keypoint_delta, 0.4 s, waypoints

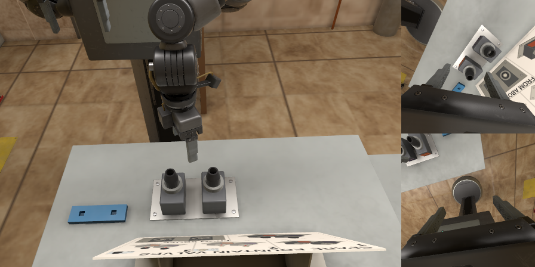R -290 362 683, 0 100 0, -100 0 2, 110. L -58 543 476, 0 100 -1, 41 -1 -91, 80. Base. Camera 1581, -3 73 68, 100 4 0

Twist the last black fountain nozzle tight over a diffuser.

R500500499500499501500499501 L522462521501500502502499502 B500500500
